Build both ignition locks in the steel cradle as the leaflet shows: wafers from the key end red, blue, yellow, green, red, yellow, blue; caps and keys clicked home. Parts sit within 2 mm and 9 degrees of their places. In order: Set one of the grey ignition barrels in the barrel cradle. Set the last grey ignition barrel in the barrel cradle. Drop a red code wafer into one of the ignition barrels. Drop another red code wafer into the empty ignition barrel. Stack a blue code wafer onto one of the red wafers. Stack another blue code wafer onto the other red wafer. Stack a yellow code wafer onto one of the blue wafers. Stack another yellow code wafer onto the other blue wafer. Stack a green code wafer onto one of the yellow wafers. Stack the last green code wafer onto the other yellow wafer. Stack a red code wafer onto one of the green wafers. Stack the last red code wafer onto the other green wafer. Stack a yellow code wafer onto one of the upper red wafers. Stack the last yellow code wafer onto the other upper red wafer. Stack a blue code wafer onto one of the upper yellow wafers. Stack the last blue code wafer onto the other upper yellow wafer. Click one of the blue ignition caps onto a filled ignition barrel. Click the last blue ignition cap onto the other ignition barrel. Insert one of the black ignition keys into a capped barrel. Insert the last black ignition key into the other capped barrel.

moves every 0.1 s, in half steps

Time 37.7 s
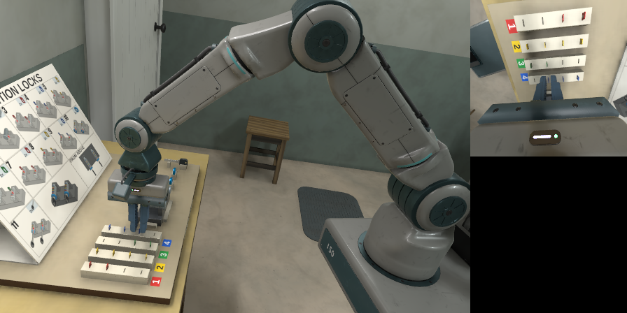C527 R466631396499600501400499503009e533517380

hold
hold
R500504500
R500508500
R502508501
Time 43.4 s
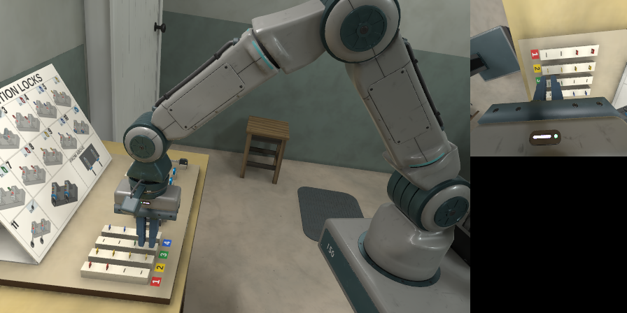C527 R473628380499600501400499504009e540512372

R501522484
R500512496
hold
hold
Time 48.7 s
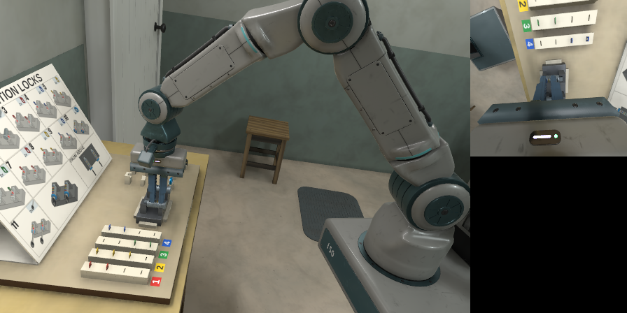C527 R472624414499600501400499504009e538512389

R495490471
R489496450
R486500429
R486500419
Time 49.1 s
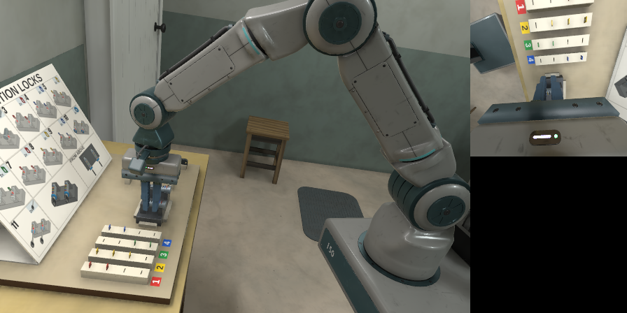C527 R470623402499600501400499504009e538512384

R483500415e498506451
R483504415
R483516415
R485524424
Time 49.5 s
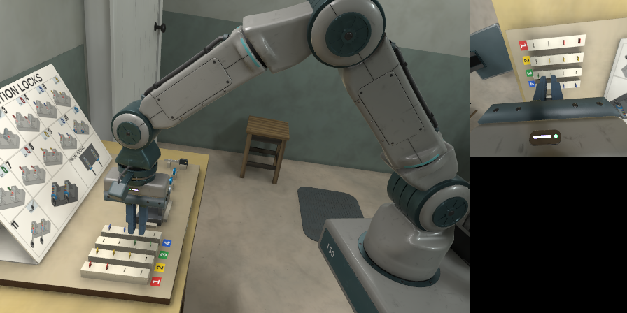C527 R466625384499600501400499503009e538514375

R488532442
R492532464
R498522484
R500510496
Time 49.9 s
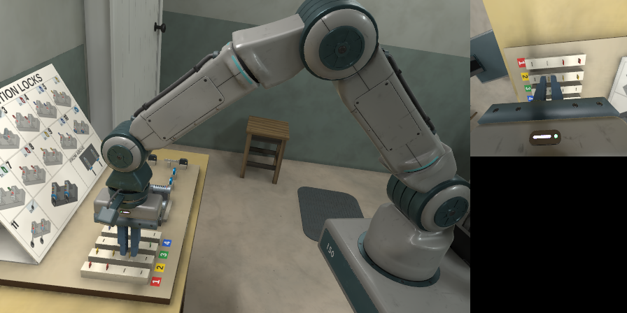C527 R465630378499600501400499504009e535517371

R500504500
hold
hold
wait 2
R500504500
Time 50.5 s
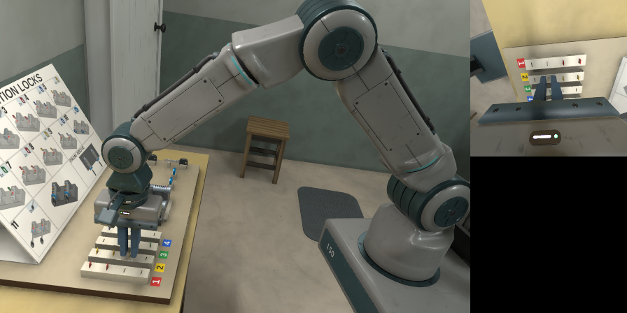C527 R465631378499600501400499504009e534518371

R500508500502500501500
R500508500
hold
hold
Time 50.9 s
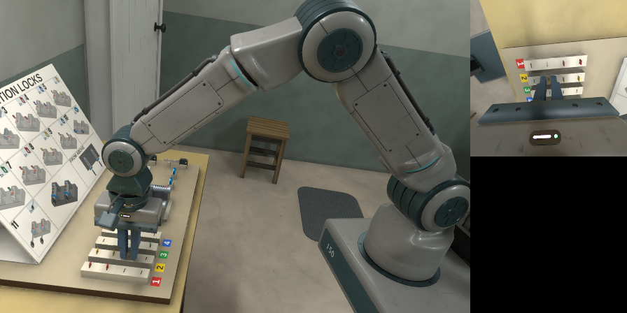C527 R465632378499600501400499503009e534518371

R500500500500500500491
hold
hold
hold
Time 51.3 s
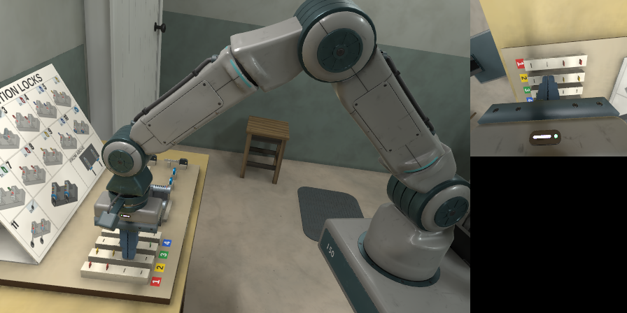C527 R465632378499600501400499503000e534518371

R500494500
R500482500
R503464514
R505448537
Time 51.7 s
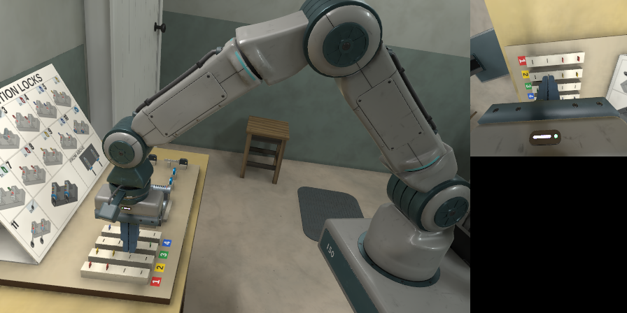C527 R465627379499600501400499503000e536516371

R509448563
R513462587
R515480598
R516492601
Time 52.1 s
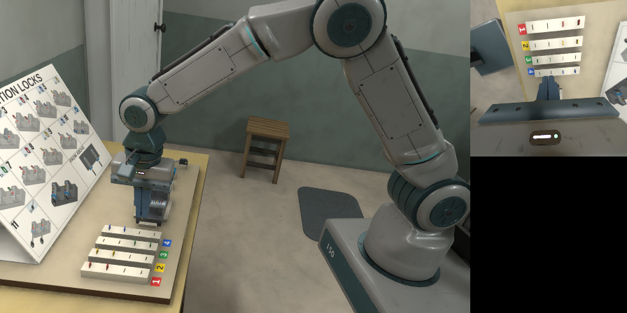C527 R468620398499600501400499503000e539512380

R514500600e498500539
R514500600
R514500600
R516502601
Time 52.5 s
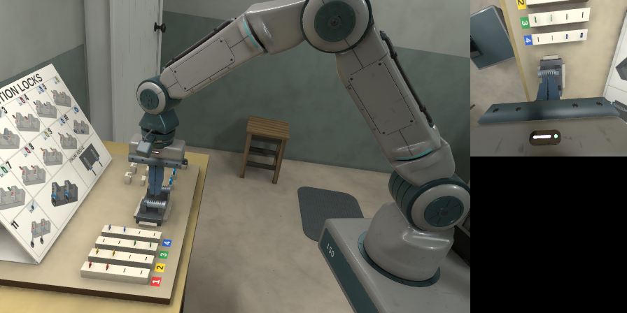C527 R471620419499600501400499503000e539512389

R513504587
R510504561
R506504535
R502506516
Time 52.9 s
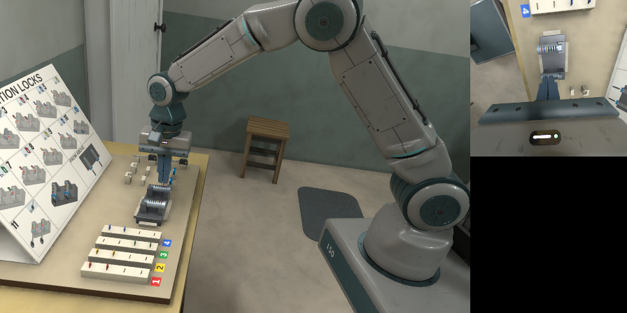C527 R473621430499600501400499503000e538513396

R500506504
hold
hold
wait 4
R498502499
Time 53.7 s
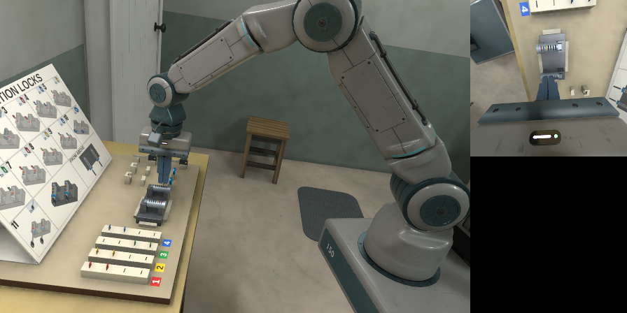C527 R473622430499600502400499503000e538513396

R498506499
R500510500
R503512499
R501512498
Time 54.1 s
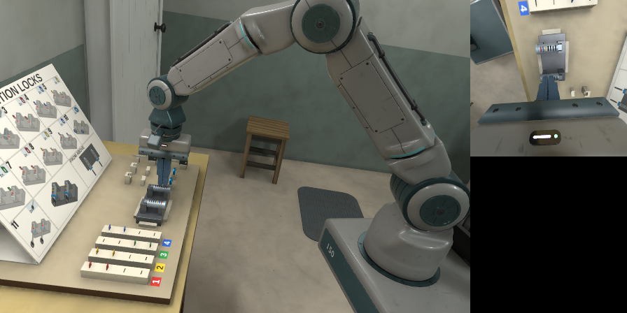C527 R473623430499600502400499503000e537514397

R500512500
hold
hold
hold
hold
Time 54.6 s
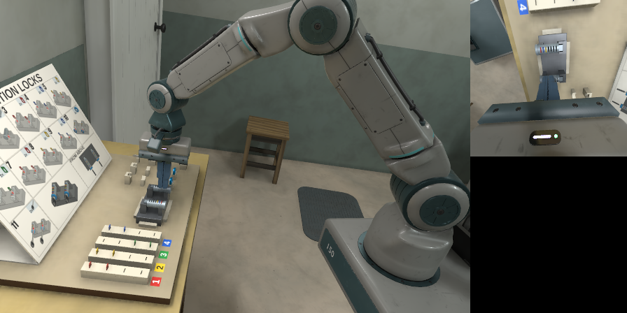C527 R473625430499600502400499503000e537515397

R500500500500500500510
R500500500500500500509
hold
R499492497
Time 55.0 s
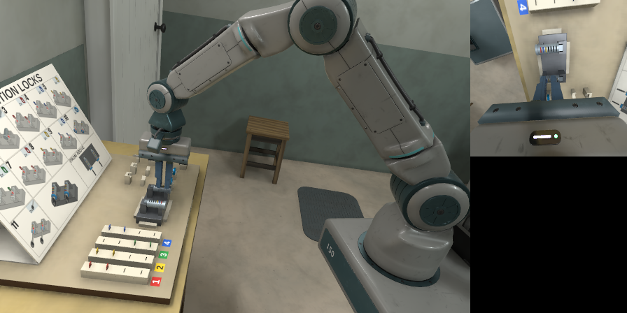C527 R473625430499600502400499503009e537515397

R501486491
R501488472
R501496451
R500500426
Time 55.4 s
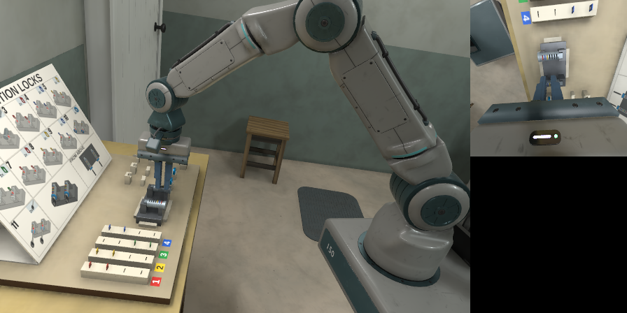C527 R473623425499600501400499504009e538513394

R501500407e508488448
R502498398
R501500396
R502508398
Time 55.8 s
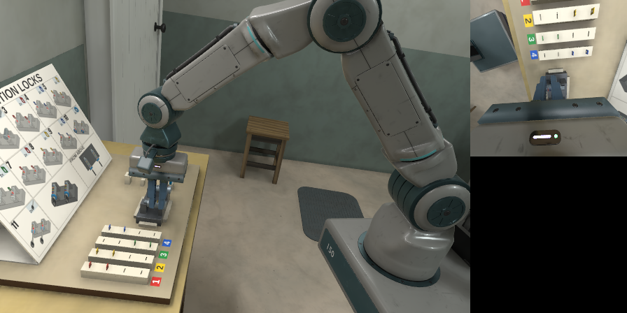C527 R473623404499600502400499504009e540510383

R502520401498500499500
R502530420
R502534446
R500528474
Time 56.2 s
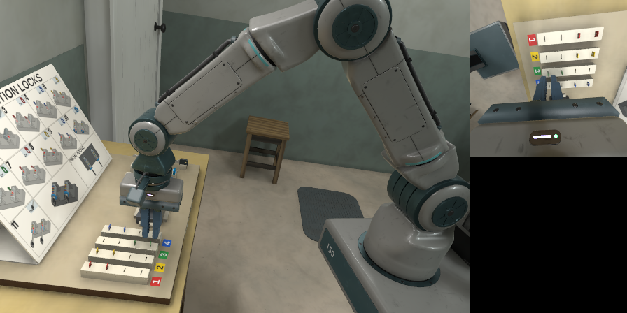C527 R473628388499600501400499504009e539512376

R499518490
hold
hold
hold
hold
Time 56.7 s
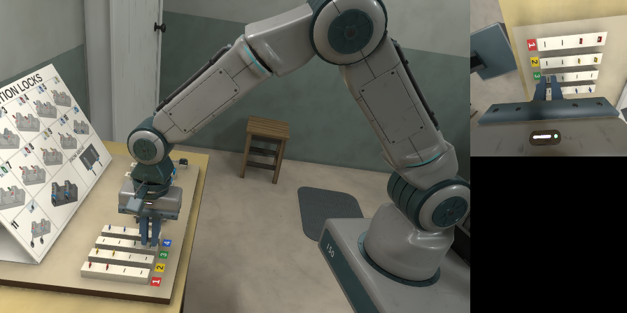C527 R473631386499600501400499504009e538513376

hold
R500504500
R500510500
hold
R502504501
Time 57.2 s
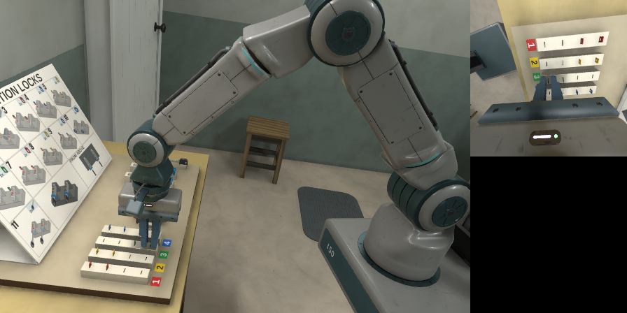C527 R473632386499600501400499504009e537514376

hold
R500500500500500500491
hold
hold
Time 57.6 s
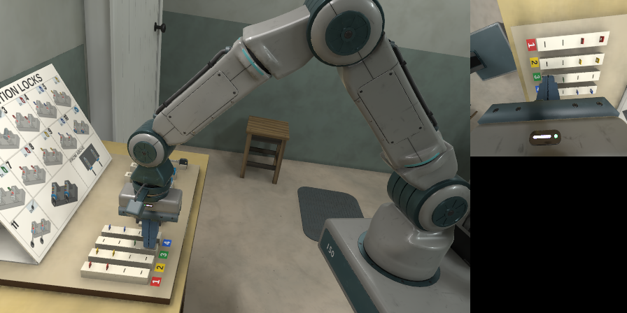C527 R473632387499600501400499504000e537514376

hold
R500494500
R500482500
R500466512
R498452532e521480509
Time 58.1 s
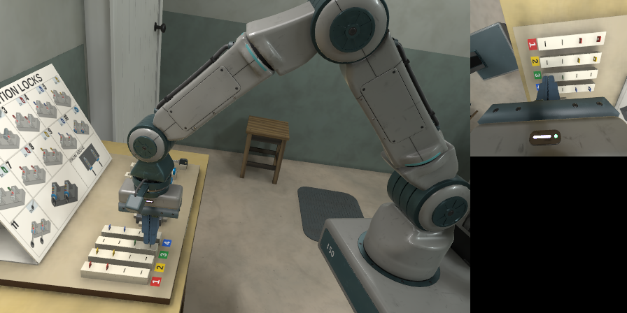C527 R473629387499600501400499504000e539512376

R495450556
R493462574
R494480587
R493494591
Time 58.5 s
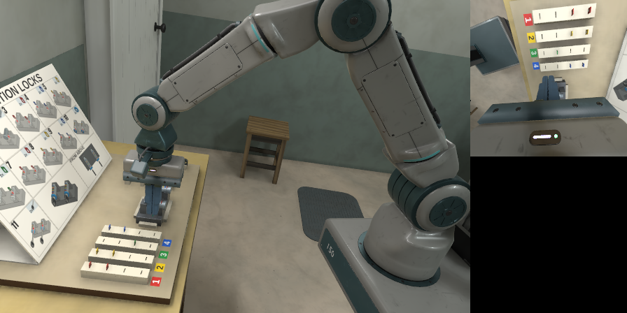C527 R472621401499600501400499504000e541510382

R493502577
R495504556
R497504531
R499506513
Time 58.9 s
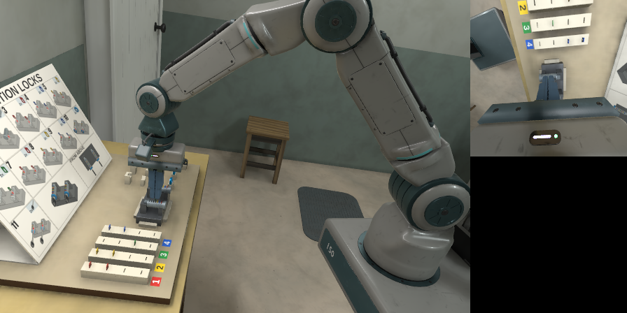C527 R471621414499600501400499504000e539512389

R501506503
R500504500
hold
R500500500
hold
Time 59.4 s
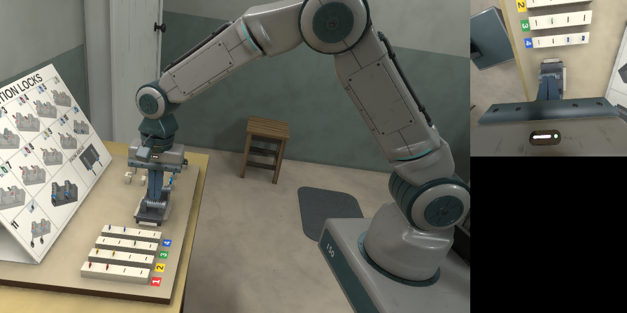C527 R471622414499600501400499504000e538512389

hold
hold
R500502500
hold
R500506500
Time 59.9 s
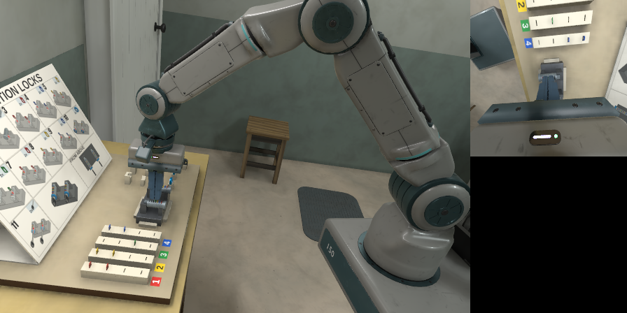C527 R471622414499600501400499504000e538512389

R500508500
R500512500
R500512500
R500510500
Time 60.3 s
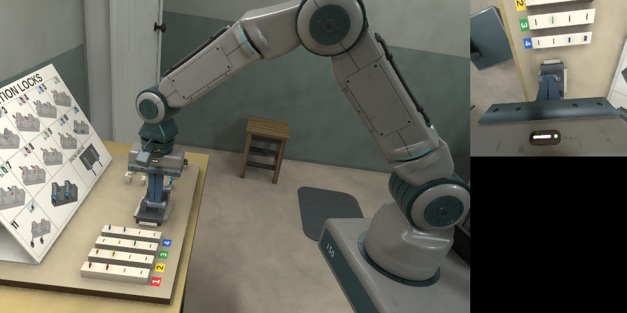C527 R471625414499600501400499504000e537513389

R500506500
hold
hold
R500500500500502500510
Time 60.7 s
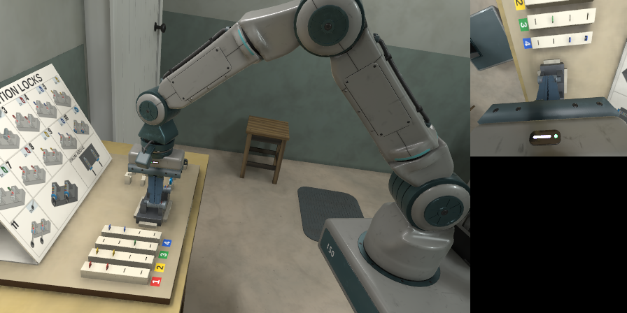C527 R471625414499600501400499504000e537514389

R500500500500500500509
hold
R501494498
R500488496
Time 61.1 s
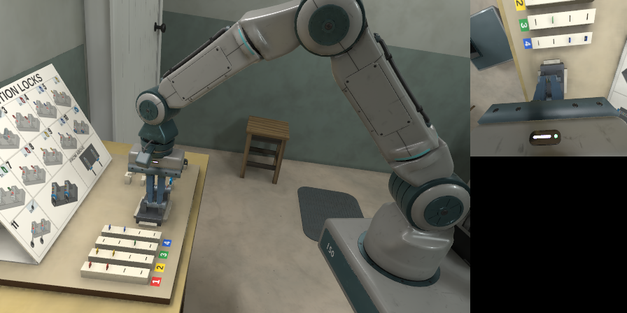C527 R471625414499600501400499504009e537513389

R498486482
R492492464
R487496444e498500466
R485498428
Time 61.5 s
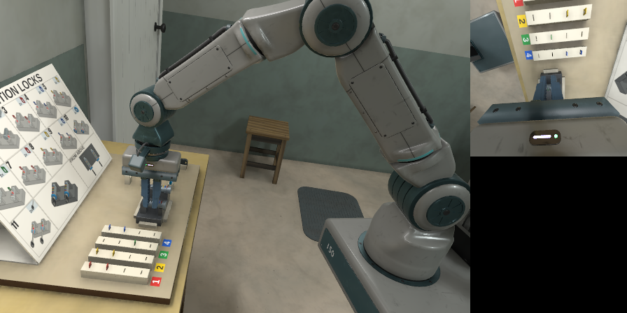C527 R469623406499600501400499504009e538513385

R482506417
R485518414
R486530426
R489534447
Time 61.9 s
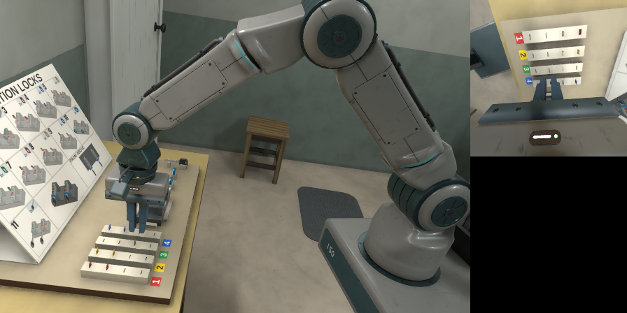C527 R466627389499600501400499503009e536515377

R492528471
R498518489
R499508497
hold
